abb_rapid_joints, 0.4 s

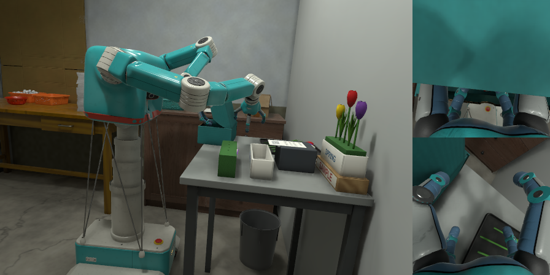R joints 71 31 -50 72 -85 66 -125, 570 -11 880, 6 68 -73, 99 -15 -6, 109, tips 0 -61 123, 61 0 123, 0 61 123, -62 0 123. L joints 118 17 -104 118 -121 77 87, 409 -16 871, 68 -2 -73, 48 -74 47, 49, tips 0 32 123, 32 0 123, 0 -30 123, -32 0 123. Torso joints 350. Base. Camera 444 -1220 1043, -5 98 -21, 100 7 6
T_ROB_R: MoveAbsJ [71.4,30.8,-50.3,72.3,-84.8,65.8,-125.1], vmax, fine, tool0;
T_ROB_R: g_MoveTo 108.9;
T_ROB_R: Set_thumb [0.0,-61.1,123.2];
T_ROB_R: Set_index [61.2,0.0,123.0];
T_ROB_R: Set_middle [0.0,61.2,123.1];
T_ROB_R: Set_ring [-61.7,0.0,123.2];
T_ROB_L: MoveAbsJ [118.4,17.4,-103.9,118.0,-121.0,76.8,87.0], vmax, fine, tool0;
T_ROB_L: g_MoveTo 48.9;
T_ROB_L: Set_thumb [0.0,31.9,123.2];
T_ROB_L: Set_index [31.7,0.0,123.4];
T_ROB_L: Set_middle [0.0,-30.4,123.3];
T_ROB_L: Set_ring [-32.0,0.0,123.3];
Set_torso [349.8];
Set_base [0.0,0.0,0.0];

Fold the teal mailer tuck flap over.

T_ROB_R: MoveAbsJ [72.0,30.5,-50.1,70.9,-84.4,66.2,-125.8], vmax, fine, tool0;
T_ROB_R: g_MoveTo 108.7;
T_ROB_R: Set_thumb [0.0,-60.6,123.2];
T_ROB_R: Set_index [59.8,0.0,122.9];
T_ROB_R: Set_middle [0.0,59.8,123.1];
T_ROB_R: Set_ring [-60.1,0.0,123.2];
T_ROB_L: MoveAbsJ [118.7,17.6,-103.6,118.6,-120.8,77.1,87.2], vmax, fine, tool0;
T_ROB_L: g_MoveTo 50.4;
T_ROB_L: Set_thumb [0.0,32.3,123.5];
T_ROB_L: Set_index [31.5,0.0,123.5];
T_ROB_L: Set_middle [0.0,-31.1,123.5];
T_ROB_L: Set_ring [-31.8,0.0,123.3];
Set_base [0.1,0.0,0.0];
